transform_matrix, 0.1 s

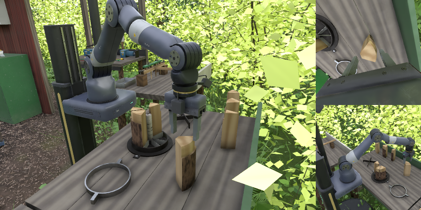R 609 -257 186, 0 0 -100, 98 -19 0, 66. Base. Camera 808 -783 497, -44 82 -37, 89 46 -4
matrix: 0.191 0.982 0.000 0.609 0.982 -0.191 0.000 -0.257 0.000 0.000 -1.000 0.186; gripper: 0.066
base: 0.000 0.000 0.000

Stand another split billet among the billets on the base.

matrix: 0.191 0.982 -0.001 0.608 0.982 -0.191 0.000 -0.258 0.000 -0.001 -1.000 0.179
